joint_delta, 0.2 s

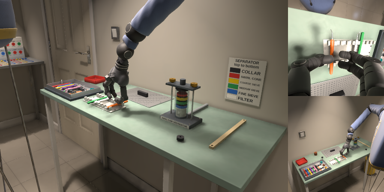R joints 80 73 -124 122 -31 -18 70, 524 -371 902, 21 29 -93, 56 75 36, 12, tips 0 -18 158, 15 17 160, -15 16 160. Torso joints 932. Base. Camera -481 -652 1267, 94 12 -32, 13 -99 0

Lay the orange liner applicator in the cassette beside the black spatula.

R493505509500497502497499t500501500i500500501m500500500 T499 B500500500
